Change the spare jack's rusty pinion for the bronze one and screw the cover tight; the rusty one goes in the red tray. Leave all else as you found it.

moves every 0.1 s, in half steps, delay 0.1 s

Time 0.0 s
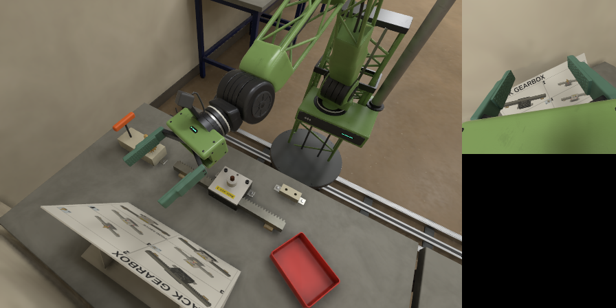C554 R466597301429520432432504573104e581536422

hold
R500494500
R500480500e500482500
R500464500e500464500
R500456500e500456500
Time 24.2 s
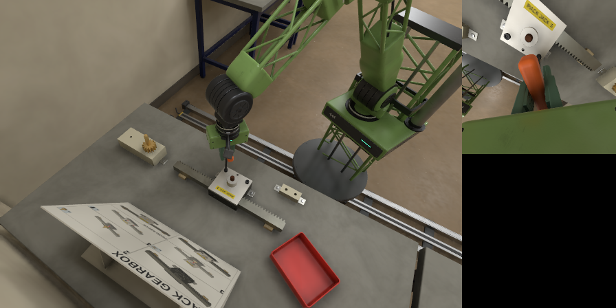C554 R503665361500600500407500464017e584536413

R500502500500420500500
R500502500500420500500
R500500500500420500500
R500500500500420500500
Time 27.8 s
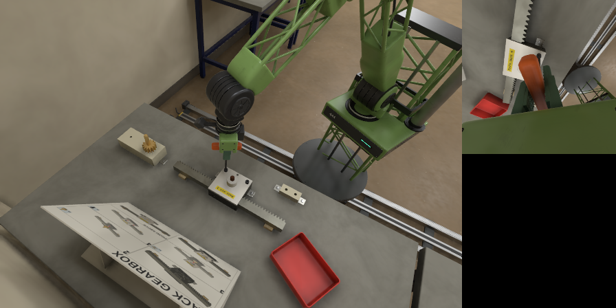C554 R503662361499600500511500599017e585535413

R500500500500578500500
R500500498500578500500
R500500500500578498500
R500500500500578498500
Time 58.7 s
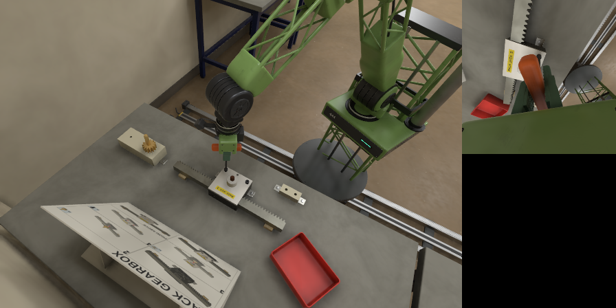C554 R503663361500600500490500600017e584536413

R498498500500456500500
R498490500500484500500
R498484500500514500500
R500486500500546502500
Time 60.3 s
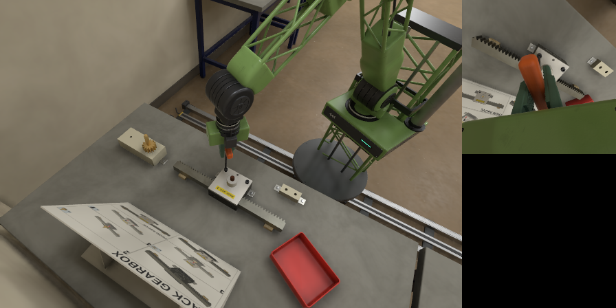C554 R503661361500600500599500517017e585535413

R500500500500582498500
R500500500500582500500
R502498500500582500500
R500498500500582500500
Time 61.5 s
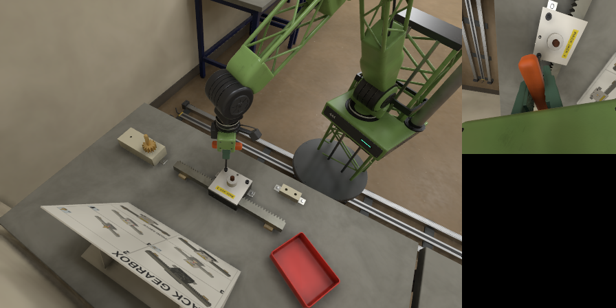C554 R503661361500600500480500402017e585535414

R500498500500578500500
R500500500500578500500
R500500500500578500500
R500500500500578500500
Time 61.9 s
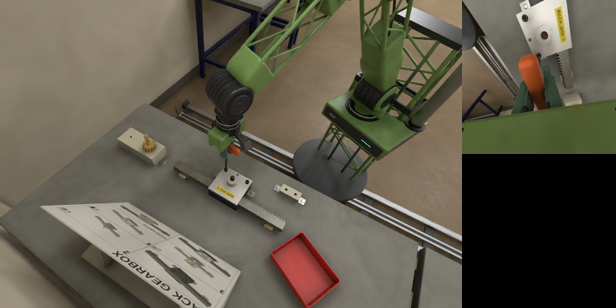C554 R503661361500600500433500425017e585535414

R500498500500580500500
R500500500500580500500
R500500500500578500500
R500500500500578500500
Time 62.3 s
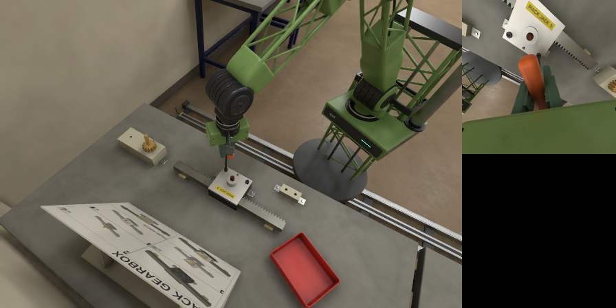C554 R503661361500600500401500484017e585535414

R500500500500578500500
R500502500500560500500
R500508500500528500500
R500512500
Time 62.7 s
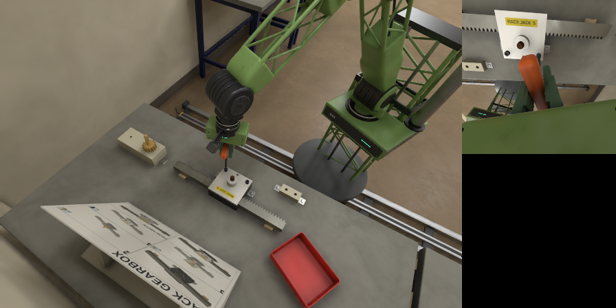C554 R503662361500600500404500526017e585535413

R500510500
R500506500
hold
hold
R500502500500468500500
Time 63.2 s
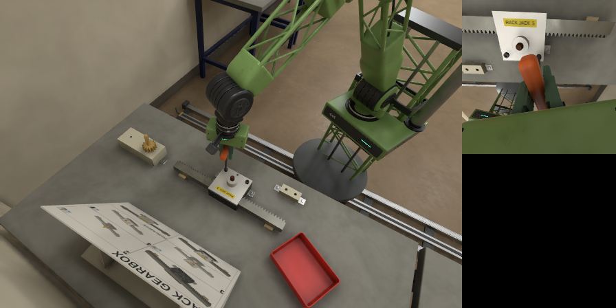C554 R503663361500600500404500526017e584536413

R500500500500434500500
R500500500500420500500
R500500500500420500500
R498500500500422500500
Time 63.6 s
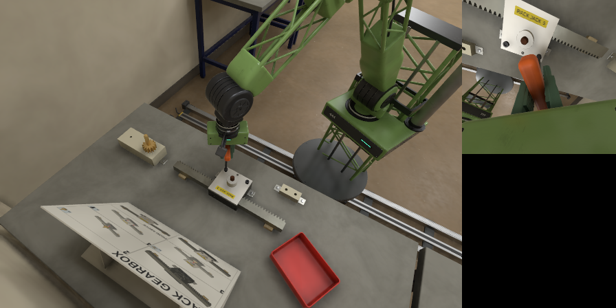C554 R503663361500600500402500479017e584536413

R498500500500420500500
R500500500500420502500
R500502500500420502500
R500500500500420500500
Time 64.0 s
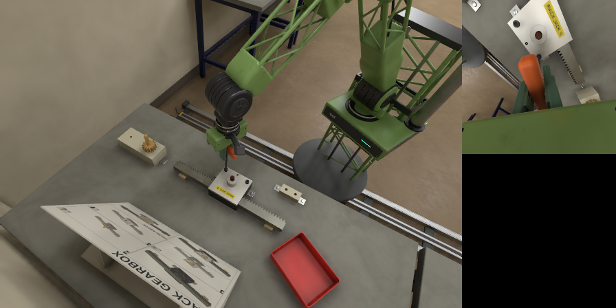C554 R503663361500600500427500432017e584536413

R498500500500422500500
R500500500500422500500
R500500500500420500500
R500500500500420500500
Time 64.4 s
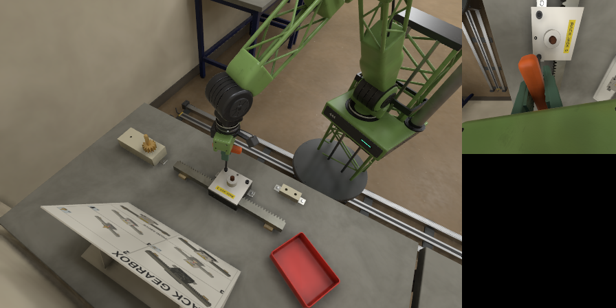C554 R503663361501600500486500401017e584536413

R500502500500420502500
R500502500500420500500
R500502500500422500500
R500500500500422500500
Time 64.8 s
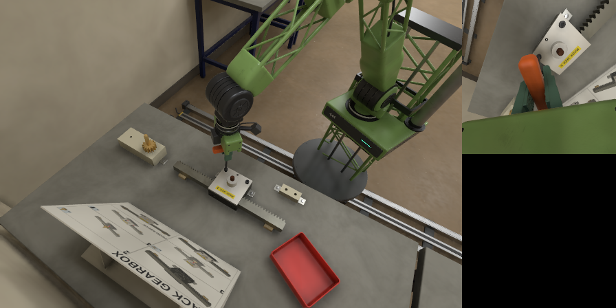C554 R503663361501600500546500411017e584536413

R500502500500420500500
R500502500500420500500
R500502500500420500500
R500502500500420500500
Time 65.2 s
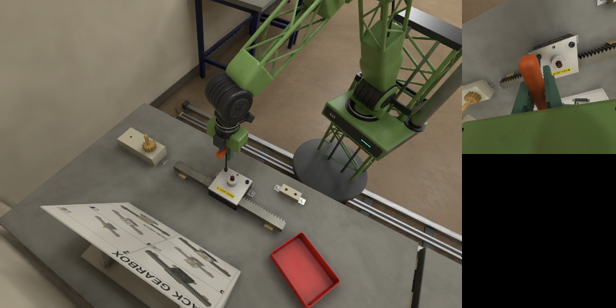C554 R503663361500600500588500453017e584536413

R500502500500422500500
R500502500500422500500
R500502500500420500500
R500502500500420500500
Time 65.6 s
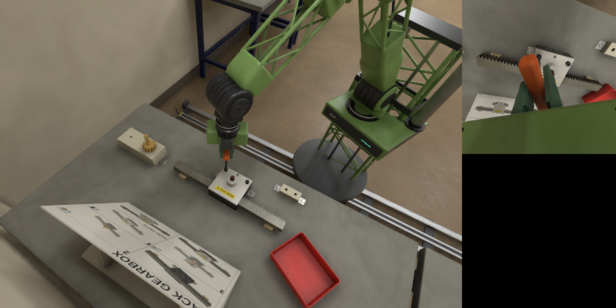C554 R503663361500600500599500512017e584536413

R500502500500420500500
R500502500500420500500
R500502500500430500500
R500502500500444500500
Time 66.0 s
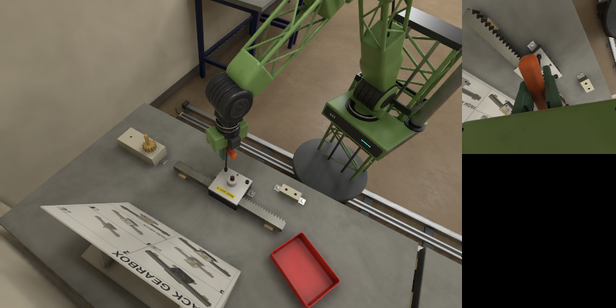C554 R503663361500600500579500561017e584536413

R500502500500462500500
R500502500500482500500
hold
hold
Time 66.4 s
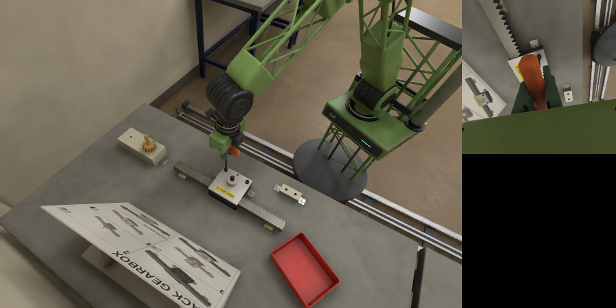C554 R503663361500600500557500582017e584536413

R500502500500512500500
R500500500500520500500
R500492500500516500500
R500482500
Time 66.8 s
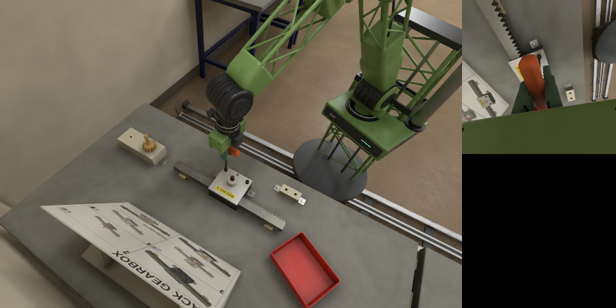C554 R503663361500600500562500578017e584536413

R500474500500508500500
R501474498500514500500
R505476497500526500500
R507478494500542500500
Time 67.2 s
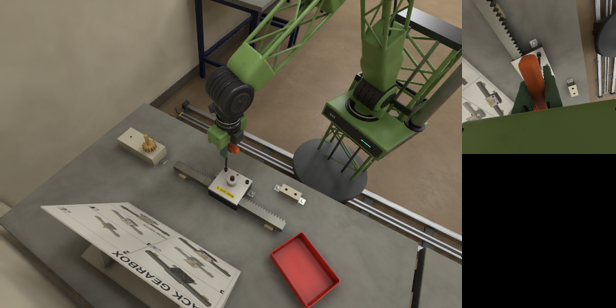C554 R504658361500600500570500571017e587534414

R509482494500560500500
R511488493500572500500
R511494493500576500500
R511498493500576500500
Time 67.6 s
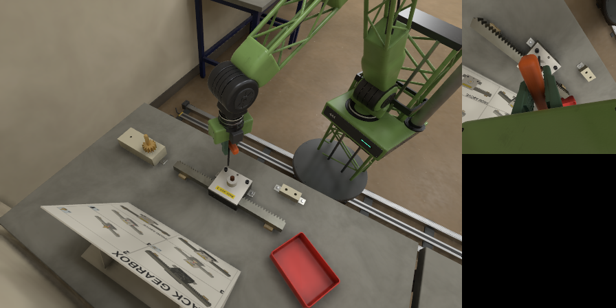C554 R506654360500600500595500531017e589532414

R513498493500576500500
R513498493500576500500
R511500493500576500500
R511500493500576500500
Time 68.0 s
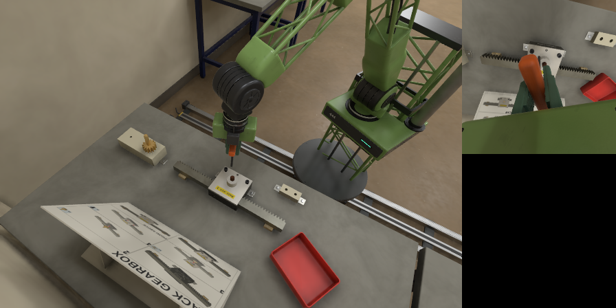C554 R508654358500600500596500473017e591532414

R513498493500576500500
R512500491500576500500
R512500491500576500500
R511498493498576500500
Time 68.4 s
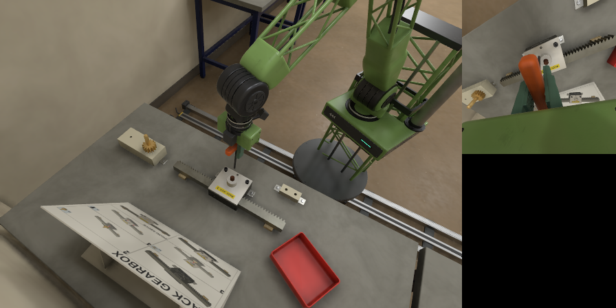C554 R511654356500600500565500424017e592531413

R511498493498576500500
R511498493500576500500
R513498493500576500500
R513498493500576500500
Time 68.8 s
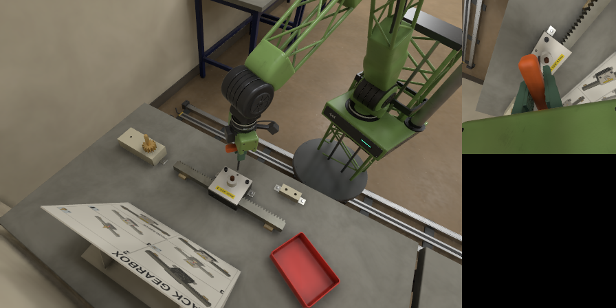C554 R513654355500600500513500401017e594530413

R510500491500576500500
R510500491500576500500
R513498493498576500500
R513498493498576500500
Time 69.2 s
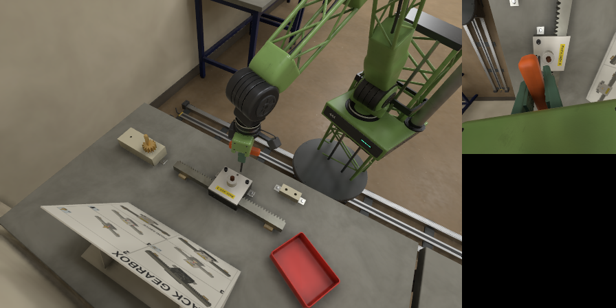C554 R515654353500600500462500407017e595530412

R511500493500576498500
R511500493500576498500
R513500493500576500500
R513500493500574500500
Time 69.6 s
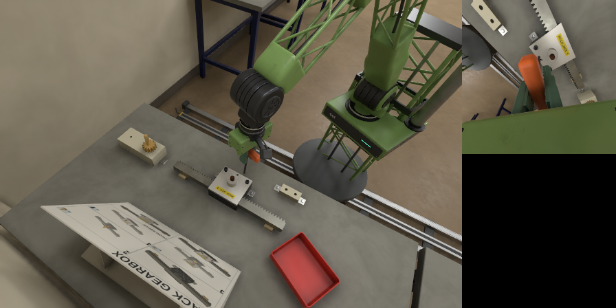C554 R518654352500600499414500450017e597529412

R511500493500566500500
R507498496500558500500
R505498497500542500500
R503500497500524500500
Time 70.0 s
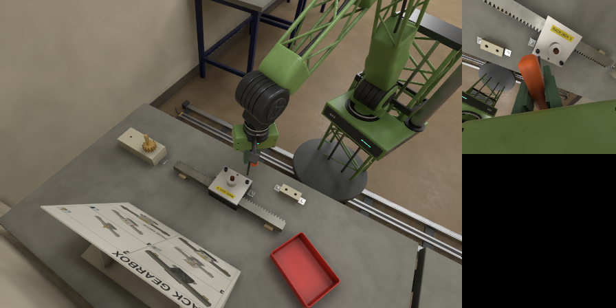C554 R521654350500600500400500495017e598529411

R503500497500512500500
hold
hold
hold
